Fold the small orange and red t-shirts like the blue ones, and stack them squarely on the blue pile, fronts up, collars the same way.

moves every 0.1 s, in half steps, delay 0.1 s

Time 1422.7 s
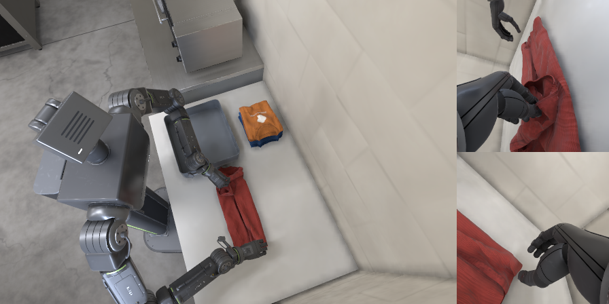C567 R518783264532594511589466531032t513517605i518561605m503561605r489562602l477564592e423729212 L482792334542590515443513581000t511464605i518456606m502461606r489460603l476459592e424735414

Lt501520499i499482499m501482499r501487499l501485499
Li499488499m502488500r501491499
Lt500506500i500496500m501496500r500495499l501497499
Lr500497500
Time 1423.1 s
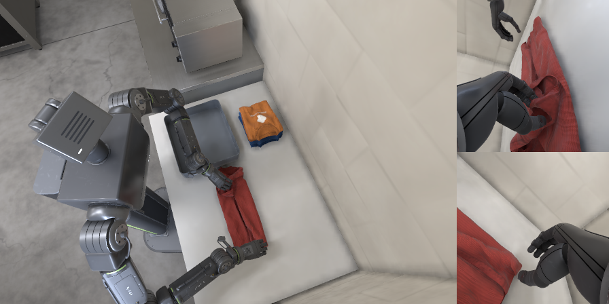C567 R518783264532594511589466531032t513517605i518561605m503561605r489562602l477564592e423729212 L482792334542590515443513581030t513482604i517439605m503440605r489442602l476439592e424735414

hold
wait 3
L498498501500500502500
L498494500
L500488500497500505500
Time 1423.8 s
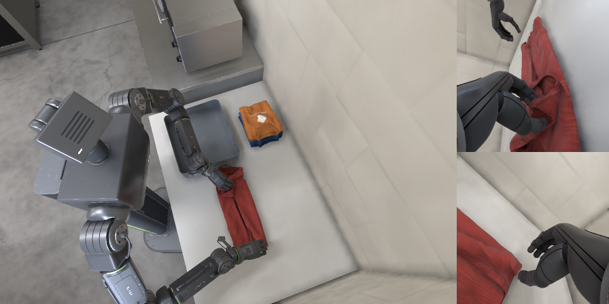C567 R518783264532594511589466531032t513517605i518561605m503561605r489562602l477564592e423729212 L482792334541590515442513581030t513482604i518440606m504440605r489440602l477438592e424735414

L500480498496498507500
L502472499495498511500
L502462499494496515500
L504454499492496517500
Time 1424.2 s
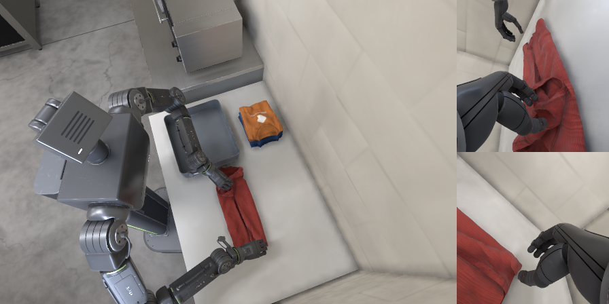C567 R518783264532594511589466531032t513517605i518561605m503561605r489562602l477564592e423729212 L483789334537592513441512580030t513482604i518440606m504440605r489440602l477438592e426734414

L505446497491496520500
L505444495491496520500e540472514
L503458497494498517500e533478510
hold
